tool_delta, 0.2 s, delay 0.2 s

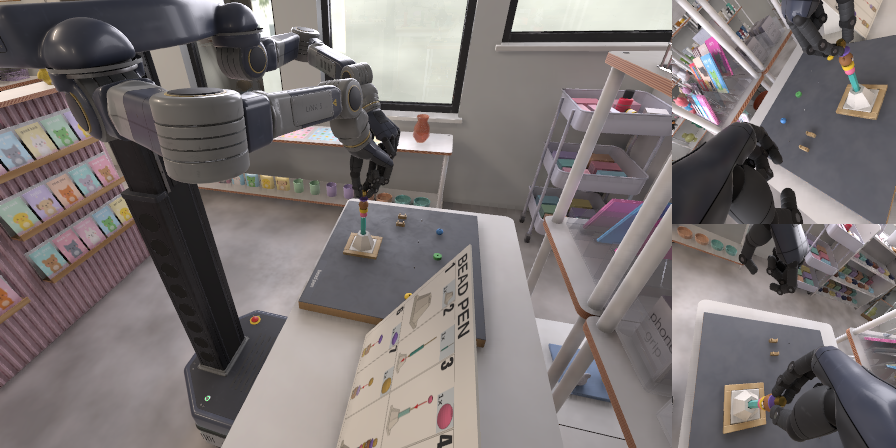R 48 388 678, -14 98 -11, 77 18 61, 7, tips 15 36 124, 24 58 125, 6 59 125, -10 40 64, -21 39 58. L 106 411 883, 0 100 0, -62 0 79, 18, tips 17 -24 106, 17 -70 108, 6 -43 74, -10 -40 66, -22 -39 60. Base. Camera 577, -2 58 82, 100 4 0

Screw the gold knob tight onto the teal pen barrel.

R500499500500508545493t501513496i499494498m500494497r500500495l501500497 L500500500500500500501t500500500i500500500m500500499r500500499l500500500 B500500500
